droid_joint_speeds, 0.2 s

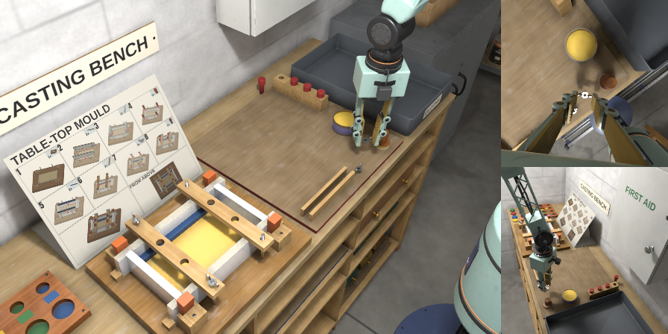R joints 4 24 139 -1 17 -135, 521 -33 90, 1 -1 -100, -73 -68 0, 37. Torso joints 131. Camera 85 977 996, 47 -54 -70, -76 -65 0

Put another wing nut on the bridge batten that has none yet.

[-0.32, -0.25, -0.09, 0.06, 0.36, 0.51, 0.82, 0.000]
